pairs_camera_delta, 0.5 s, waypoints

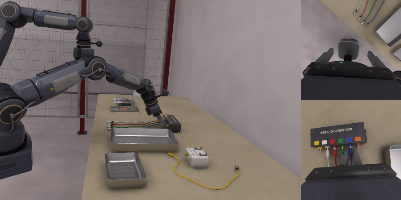R 61 122 1277, 42 85 33, 16 29 -94, 15. L -316 -124 1158, -8 97 22, 69 22 -69, 110. Camera 434, 8 -97 -23

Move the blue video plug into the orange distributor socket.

R: position x=+0 y=-1 z=+0 rotation rx=+0.0 ry=+0.0 rz=-0.1 grip=-15 | L: position x=+0 y=+0 z=+0 rotation rx=+0.0 ry=+0.0 rz=-0.1
